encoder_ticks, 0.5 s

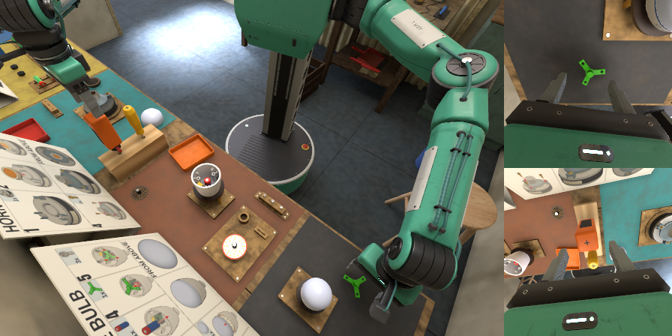R joints 99 34 -87 71 -85 99 -129, 717 -255 257, 0 1 -100, -25 -97 0, 70. L joints 94 40 -120 46 112 -72 -23, 752 498 52, 1 0 -100, -42 -91 0, 72. Torso joints 595. Base. Camera 958 278 657, -52 -21 -83, -43 90 3
3172,2439,1054,2852,1077,3177,581,70,3118,2499,683,2571,3322,1224,1792,72,595,0,0,2048

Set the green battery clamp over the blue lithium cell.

3172,2439,1054,2852,1077,3177,581,70,3120,2501,683,2576,3321,1225,1796,72,595,0,0,2048
